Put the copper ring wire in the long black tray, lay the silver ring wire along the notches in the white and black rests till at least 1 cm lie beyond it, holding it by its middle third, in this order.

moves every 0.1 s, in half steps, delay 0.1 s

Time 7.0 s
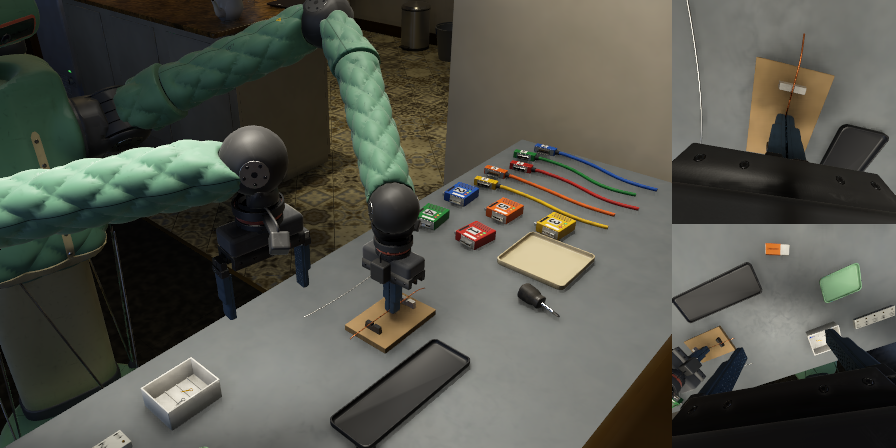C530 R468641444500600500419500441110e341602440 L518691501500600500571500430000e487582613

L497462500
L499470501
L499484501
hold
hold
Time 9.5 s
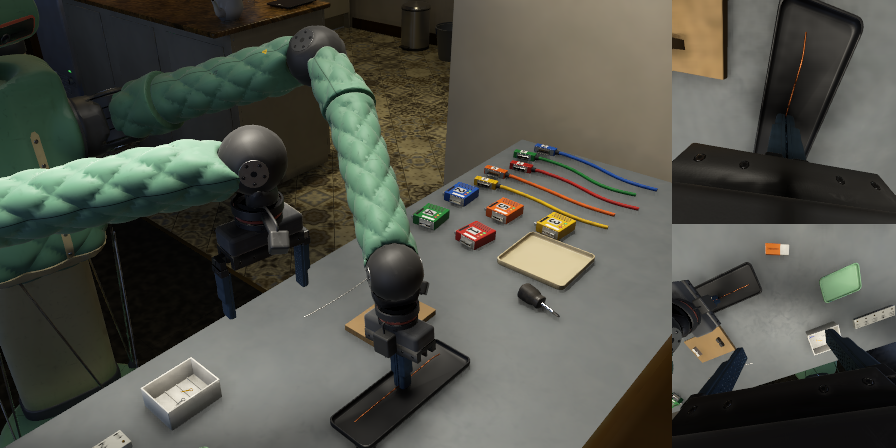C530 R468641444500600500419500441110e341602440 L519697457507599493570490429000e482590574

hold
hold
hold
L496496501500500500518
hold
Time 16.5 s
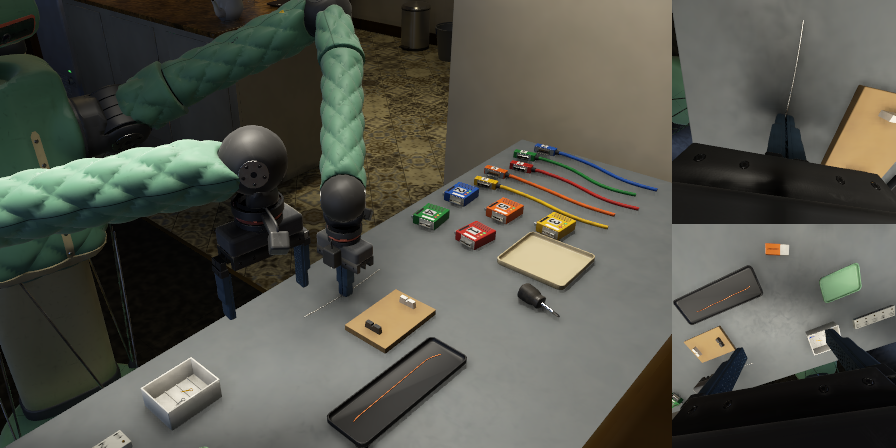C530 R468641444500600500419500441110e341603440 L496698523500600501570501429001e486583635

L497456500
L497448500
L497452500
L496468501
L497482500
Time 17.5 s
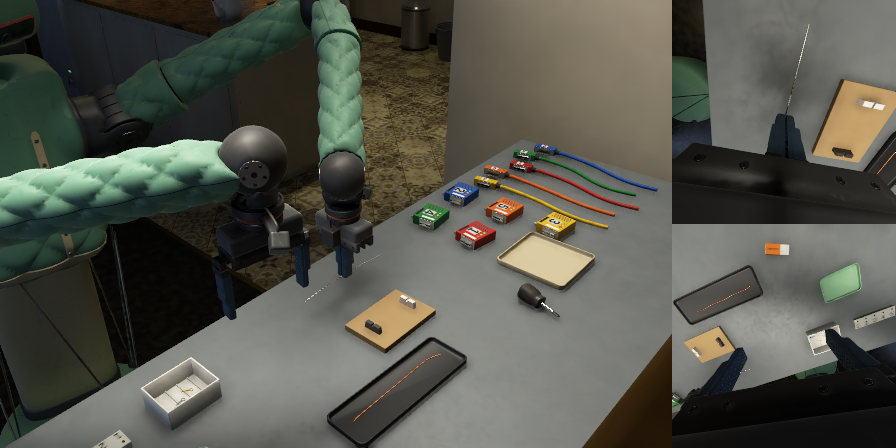C530 R468641444500600500419500441110e342603440 L496687523500600501570501429001e484580639

L497496503
L496496504
hold
hold
hold
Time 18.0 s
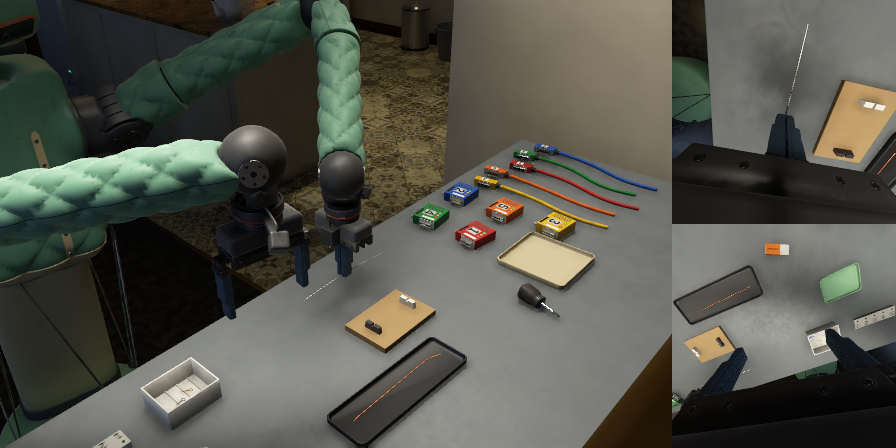C530 R468641444500600500419500441110e342603440 L496687524500600501570501429001e484580639

L506496492
L517496480
L527496468
L534494458499498499500
L543494446
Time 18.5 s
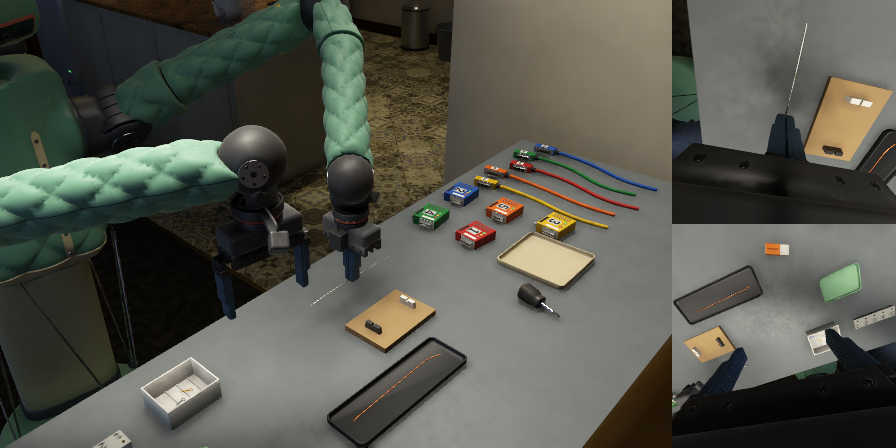C530 R468641444500600500419500441110e342603440 L500687518500600501570501429001e485579635

L551496441
L553496439500498500500
L547498445
L537502455
L527508468
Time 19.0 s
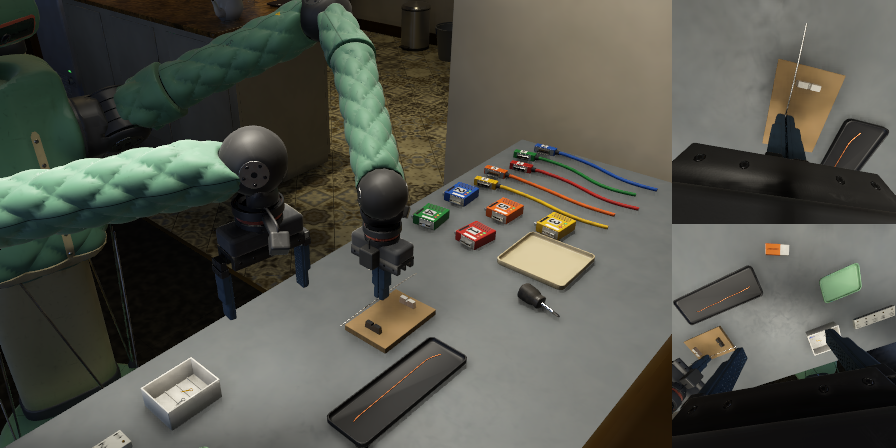C530 R468641444500600500419500441110e342602440 L514687503500600501572501430001e486580618

L516512482
L507512493
L500506500
L497500500499500499500
hold
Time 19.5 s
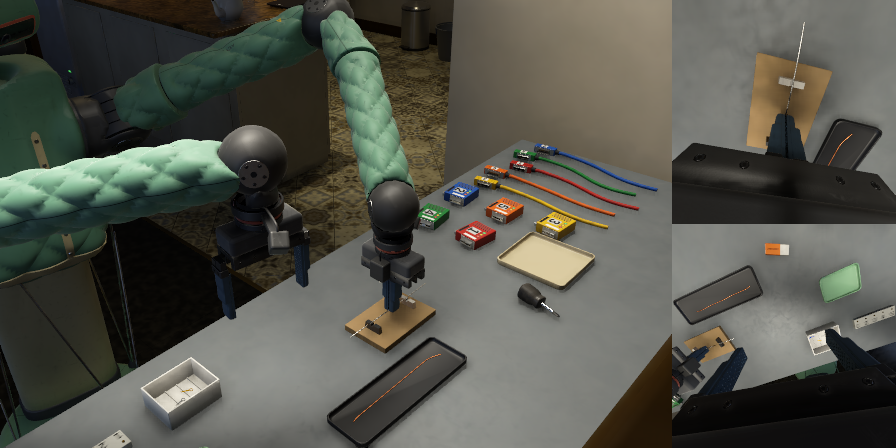C530 R468641444500600500419500441110e341602440 L517690499500600500571500430001e487582612

hold
hold
L496498501
L496502501
L496504501
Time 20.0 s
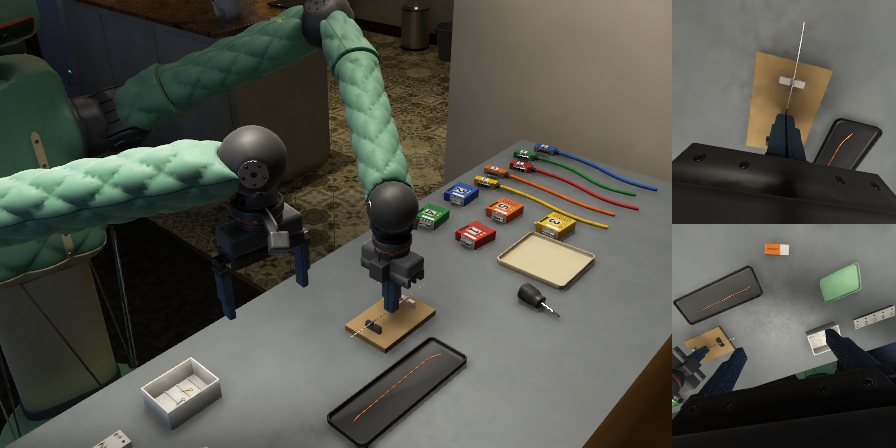C530 R468641444500600500419500441110e341602440 L517691499500600500572500430001e487582612

L496504501
L496502501
L497500500
L497498500
hold
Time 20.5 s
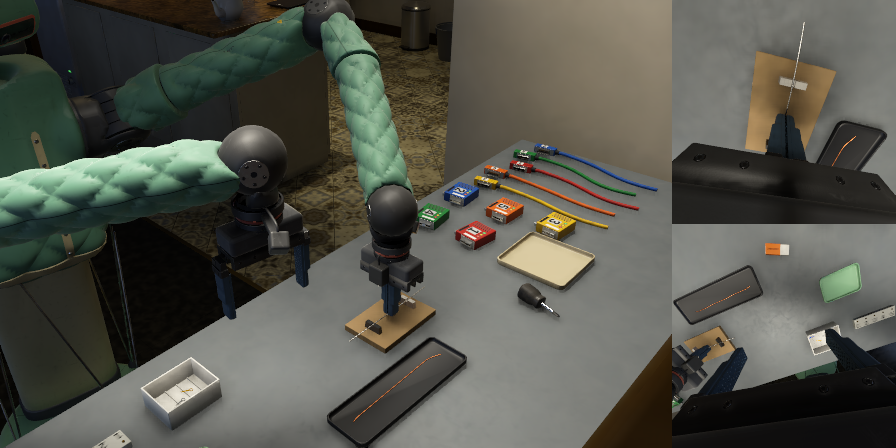C530 R468641444500600500419500441110e341602440 L517693499500600500572500430001e487583612

hold
L499496501500500500540
L497496500500500500540
L497496500500500500540
L496494501500500500524
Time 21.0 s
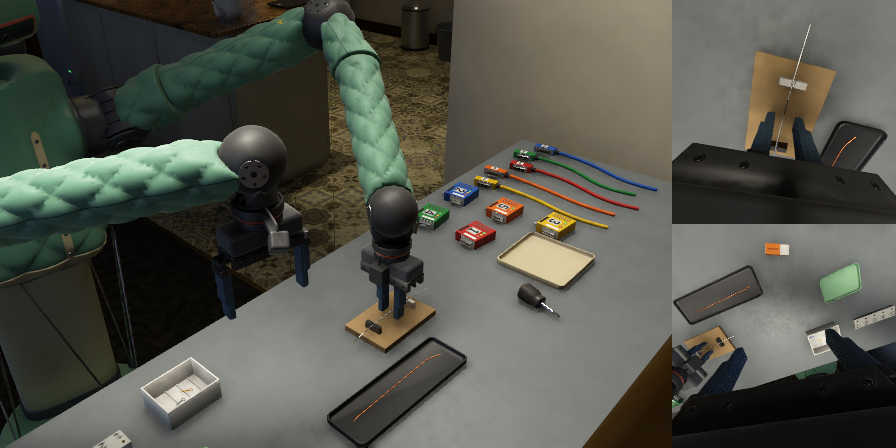C530 R468641444500600500419500441110e341602440 L517693499500600500572500430037e488583612

hold
hold
L499494501
L499486501
L497472500
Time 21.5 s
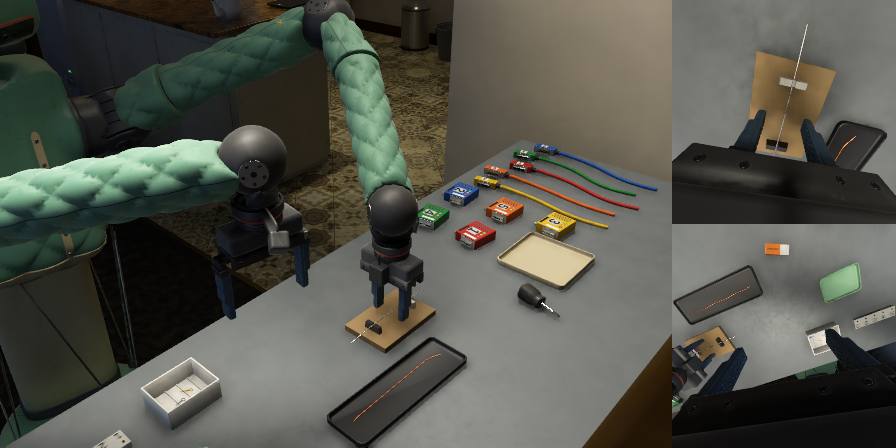C530 R468641444500600500419500441110e341602440 L517692499500600500572500430050e487583612

L497456500
L496442501
L496428501
L497420500
L497422500
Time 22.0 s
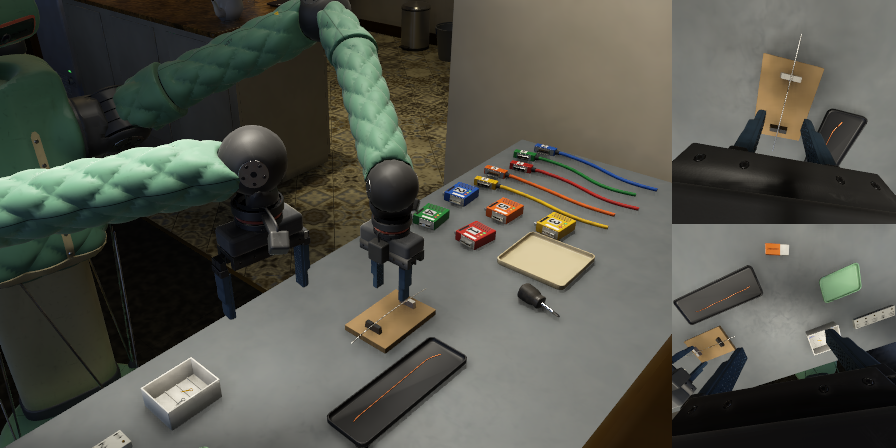C530 R468641444500600500419500441110e341602440 L517678499500600500571500430050e486579615

L497434500
L499450501
L499466501
L496482501
hold
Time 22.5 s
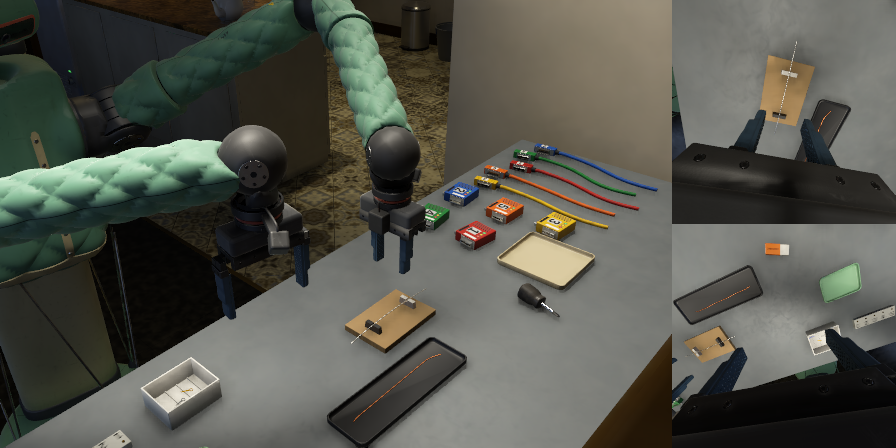C530 R468641444500600500419500441110e342602440 L517665499500600500572500430050e483574618

L497496500
hold
hold
hold
hold
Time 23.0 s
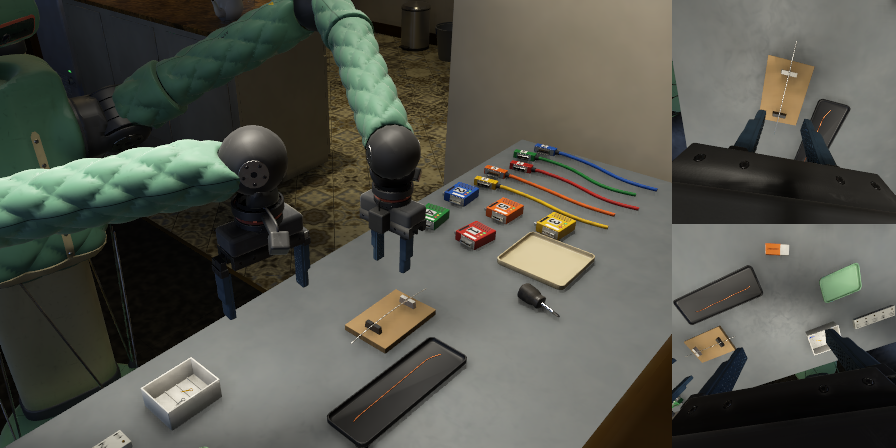C530 R468641444500600500419500441110e341602440 L517665499500600500572500430050e483574618

hold
hold
hold
hold
hold
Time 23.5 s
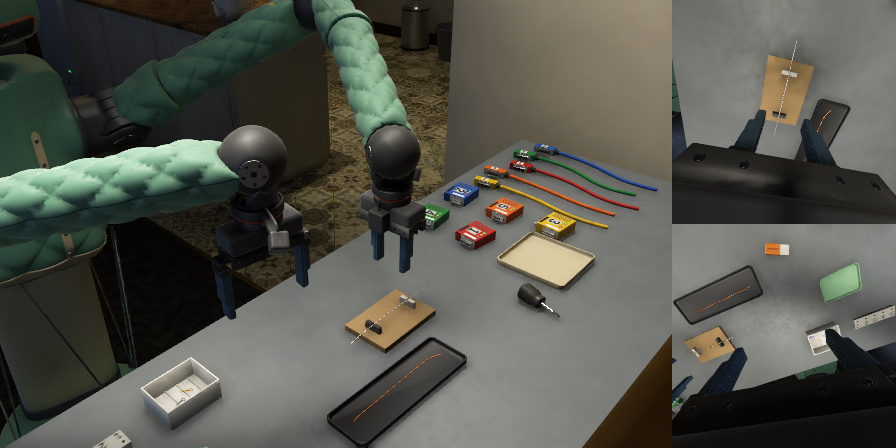C530 R468641444500600500419500441110e341602440 L517665499500600500572500430050e483574618

hold
hold
hold
hold
hold
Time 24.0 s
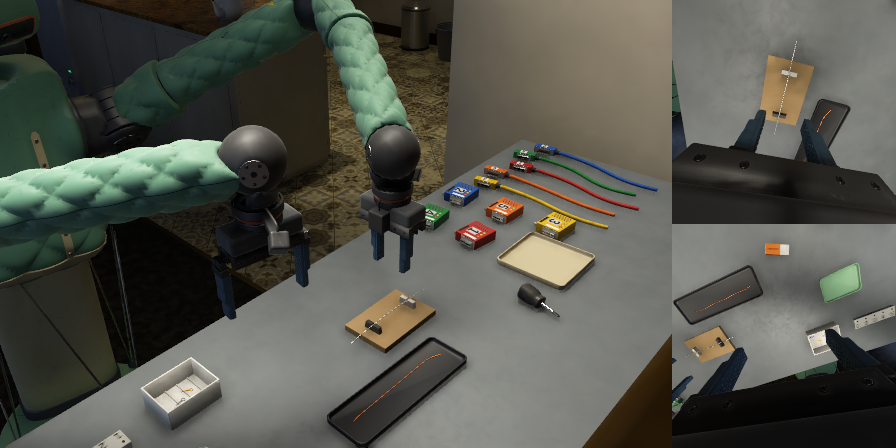C530 R468641444500600500419500441110e341602440 L517665499500600500572500430050e483574618

hold
hold
hold
hold
hold
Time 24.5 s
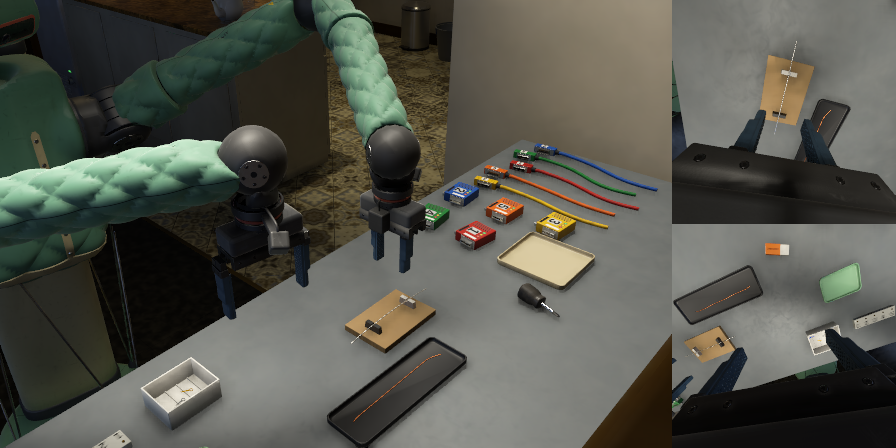C530 R468641444500600500419500441110e341602440 L517665499500600500572500430050e483574618

done
